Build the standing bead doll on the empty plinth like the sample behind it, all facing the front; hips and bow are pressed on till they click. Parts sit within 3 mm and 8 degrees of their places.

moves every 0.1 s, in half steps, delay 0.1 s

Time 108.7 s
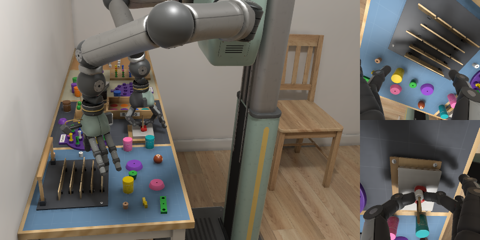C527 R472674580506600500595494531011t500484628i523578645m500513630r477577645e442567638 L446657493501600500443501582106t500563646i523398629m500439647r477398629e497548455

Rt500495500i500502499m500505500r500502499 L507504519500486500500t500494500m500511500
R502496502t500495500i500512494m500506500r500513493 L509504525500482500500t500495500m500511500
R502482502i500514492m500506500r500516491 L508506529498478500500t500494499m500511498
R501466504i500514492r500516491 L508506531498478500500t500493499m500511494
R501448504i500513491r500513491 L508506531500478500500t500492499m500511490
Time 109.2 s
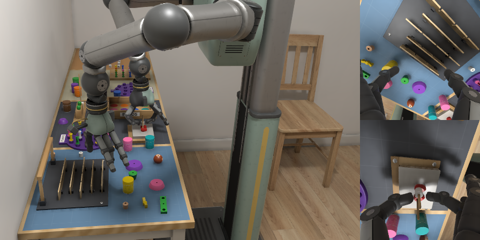C527 R472669580506600500595494531022t500479628i523592637m500519630r477593637e442564638 L448659500502600499428502569078t500554645i523398629m500458644r477398629e494550457

R501440504i500511492r500510492e497452506 L508508529500476500500t500491500m500511487
R498446514t500500501i500508494r500507494 L504508531500476500500t500491497m500511489
R496460532502500502500 L500508532500476500500t500491494m500510493
R490470559i500502498r500503498 L495508534498474498500t500491491m500511497
R485478583499500504500 L493508535498472498500t500491489m500506499
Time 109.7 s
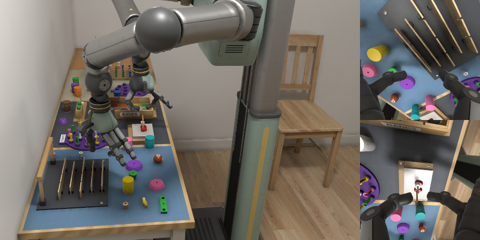C527 R471657586505600501595495531023t500479629i523601631m500519630r477602630e441554646 L448661507502600499415503552052t500542641i523398629m500473631r477397629e489553461

R482484603i500502498 L493508537500472500500t500490488m500506499
R481488608499500504500i500503497 L493508535500472500500t500490492m500505500
R485492597499500506500 L491508533500474500500t500491495
R487496581r500502498e530492591 L487510533500474500500t500493499m500503500
R490498557500498502500e526490564 L482510530498472498500t500494500
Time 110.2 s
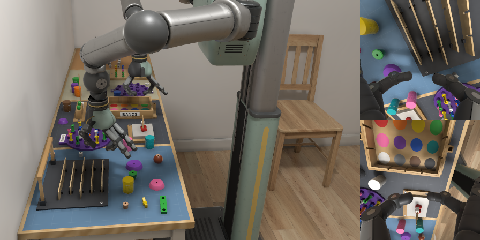C527 R466655613501600500595500531023t500479629i523601631m500519630r477601631e447551675 L445664517503600499404503528031t500528628i523398629m500480631r477397629e483556467

R493498537500500502500 L478510529498472498500t500493501
R498500518 L476508529500474500500t500495500
R501500506 L476508529500474500500t500496500
L478508527500474500500t500500499i500501501m500504499r500501501
L478508525500476500500i500499500m500501500r500500501
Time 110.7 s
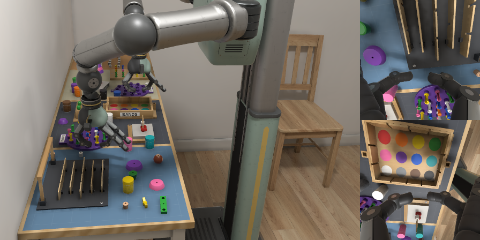C527 R465655618500600499595500531023t500479629i523601631m500519630r477601631e450550681 L437667525505600500400505500023t500522629i523398629m500482630r477398629e476560475

L477508521500478500500t500500499i500500501m500502499e480504530
L477506519500480500500t500498500m500498500e482504528
L475504519500482500500
L477506519500482500500r500498498
L477506517500482500500i500499499r500498498
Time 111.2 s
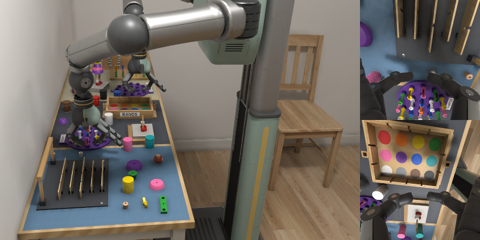C527 R465655618500600499595500531023t500479629i523601631m500519630r477601631e450550681 L431669530505600501402505483023t500521629i523398630m500481630r477399631e471562482

L480504515500484500500
L484502512500488500500
L489500509500492500500
L489500507502494500500r500497497
L491502505502494500500
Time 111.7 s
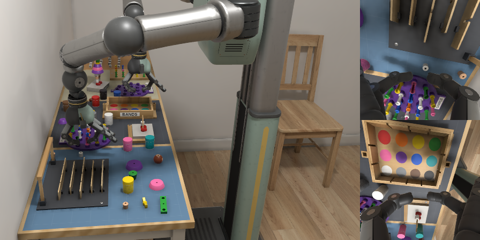C527 R465655618500600499595500531023t500479629i523601631m500519630r477601631e450550681 L426670533506600502404506472023t500521629i523397629m500480630r477399631e469564486

L491502505500494500500
L491502507500494500500
hold
hold
hold
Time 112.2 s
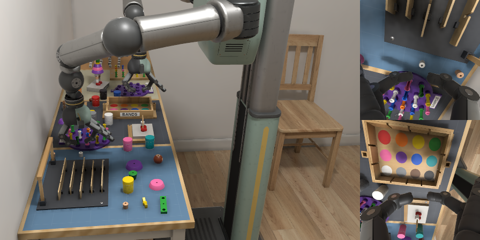C527 R465655618500600499595500531023t500479629i523601631m500519630r477601631e450550681 L424671534506600502405506469023t500521629i523397629m500480630r477399631e468565488

hold
hold
L502498498
R502498498 L503498496
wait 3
L500514502498500502500
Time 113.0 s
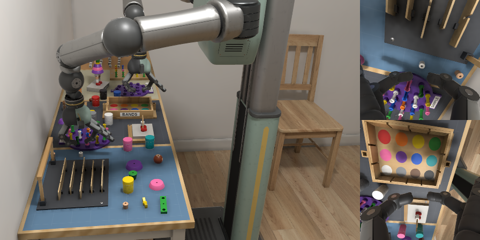C527 R465655618500600499595500531023t500479629i523601631m500519630r477601631e450550681 L424671534506600502405506469023t500521629i523397629m500480630r477399631e468565488

L500530502
L502540500
L500542500
L502536502
L502524500
